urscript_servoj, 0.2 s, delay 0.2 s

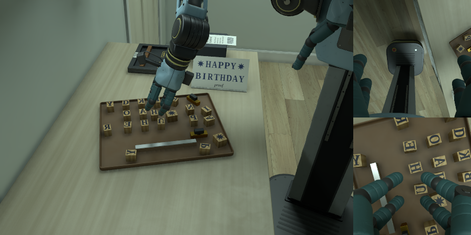R joints -5 125 -19 125 -97 57 16, 378 -471 97, 13 -35 -93, -92 -40 2, 22, tips 19 -19 131, 19 19 131, -19 19 131, -19 -19 131. L joints 125 -1 -93 71 -56 98 -16, 404 -80 326, 0 0 -100, 0 -100 0, 112, tips 19 66 131, 19 -66 131, -19 -66 131, -19 66 131. Torso joints 647. Base. Camera 1010 -82 629, -70 -37 -61, -47 88 1
servoj([-0.0843, 2.1748, -0.3319, 2.1782, -1.6947, 0.9869, 0.2748]) # right
rq_move(205) # right
set_thumb([0.019, -0.019, 0.131]) # right
set_index([0.019, 0.019, 0.131]) # right
set_middle([-0.019, 0.019, 0.131]) # right
set_ring([-0.019, -0.019, 0.131]) # right
servoj([2.1839, -0.0217, -1.6258, 1.2375, -0.9690, 1.7054, -0.2872]) # left
rq_move(0) # left
set_thumb([0.019, 0.066, 0.131]) # left
set_index([0.019, -0.066, 0.131]) # left
set_middle([-0.019, -0.066, 0.131]) # left
set_ring([-0.019, 0.066, 0.131]) # left
set_torso([0.647])
set_base([0.000, 0.000, 0.0000])

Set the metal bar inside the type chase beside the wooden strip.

servoj([-0.4754, 2.1495, 0.0142, 2.1136, -1.8780, 0.9390, 0.2939]) # right
rq_move(204) # right
set_thumb([0.019, -0.020, 0.131]) # right
servoj([2.1840, -0.0210, -1.6253, 1.2413, -0.9682, 1.7040, -0.2843]) # left
set_base([0.000, 0.000, -0.0001])
